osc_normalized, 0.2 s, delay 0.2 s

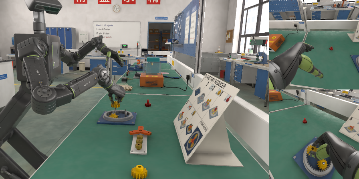R 436 -134 88, -10 46 -88, 98 20 0, 8, tips 15 30 124, 16 61 125, 7 45 63, -10 42 56, -22 42 51. L 438 272 254, 12 -53 -84, -98 -22 -1, 96, tips 15 12 123, 21 -106 124, 4 -106 125, -13 -107 122, -28 -104 102. Base. Camera 399 -1332 399, 11 97 -20, 99 -11 2

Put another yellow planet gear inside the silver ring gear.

[0.000, -0.002, -0.058, 0.001, 0.003, -0.006, 1.00, 0.000, 0.000, 0.000, 0.000, 0.000, 0.000, 0.000, 0.000, 0.000, 0.000, 0.000, 0.000, 0.000, 0.000, 0.000, 0.000, 0.000, 0.000, 0.000, 0.000, 0.000, -1.00, 0.000, 0.000, 0.000, 0.000, 0.000, 0.000, 0.000, 0.000, 0.000, 0.000, 0.000, 0.000, 0.000, 0.000, 0.000, 0.000, 0.000, 0.000]
